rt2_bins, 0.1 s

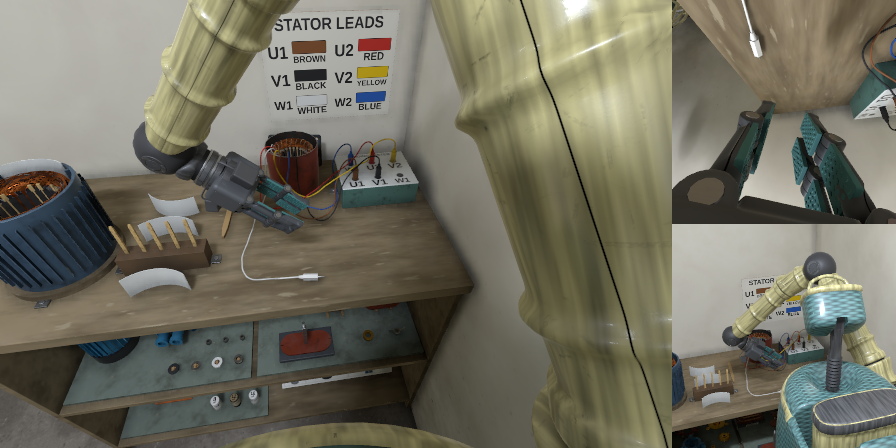R 587 20 154, -8 -78 -62, 90 -32 29, 32. Camera 133 -10 547, 73 -9 -68, -12 -99 0

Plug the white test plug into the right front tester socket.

0 122 133 120 122 138 137 183
